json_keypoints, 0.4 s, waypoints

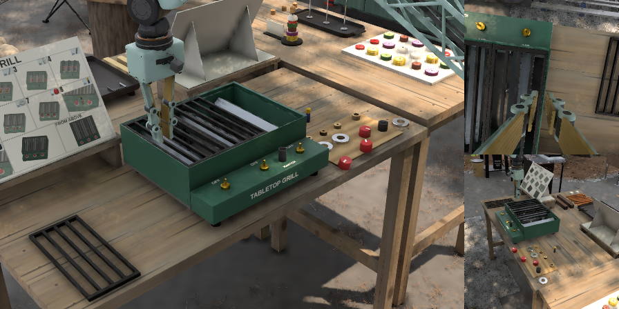R 877 400 210, 0 -1 -100, 1 100 -1, 19. Base. Camera -402 1243 1043, 66 -55 -51, -65 -76 -2
{"arm": {"points": [877.0, 400.9, 329.9, 876.5, 380.3, 210.1, 876.7, 419.0, 209.7]}, "base": [0.0, 0.0, 0.000]}

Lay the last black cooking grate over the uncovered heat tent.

{"arm": {"points": [845.7, 546.4, 294.1, 845.3, 527.2, 174.1, 845.5, 565.9, 174.1]}, "base": [0.0, 0.1, 0.000]}
